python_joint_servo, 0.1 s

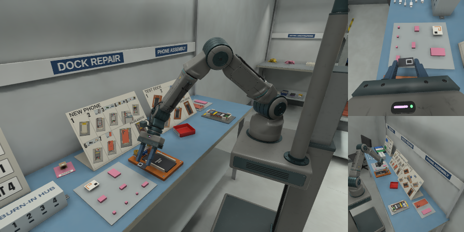R joints -49 45 -22 104 -89 -46 -128, 496 417 91, 3 65 -76, 100 -4 0, 45. Torso joints 533. Camera 46 947 614, 44 -80 -42, -88 -48 -1
arm.servo_j([-0.853, 0.793, -0.385, 1.822, -1.558, -0.796, -2.232])
arm.gripper.move(0.045)
torso.move(0.533)

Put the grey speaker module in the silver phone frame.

arm.servo_j([-0.808, 0.747, -0.428, 1.911, -1.622, -0.804, -2.254])
arm.gripper.move(0.035)
